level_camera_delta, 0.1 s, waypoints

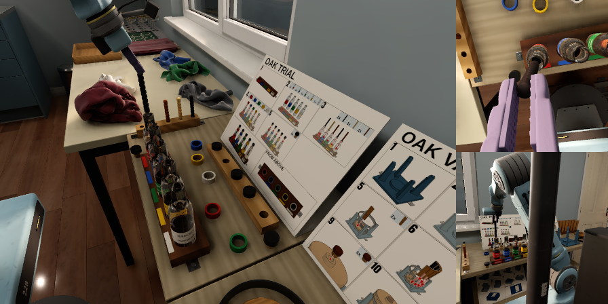R -197 186 561, 38 91 17, 42 -1 -91, 11. Base. Camera 477, 1 60 80, 100 -1 0

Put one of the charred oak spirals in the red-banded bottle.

R500530500500500500489 B500500500
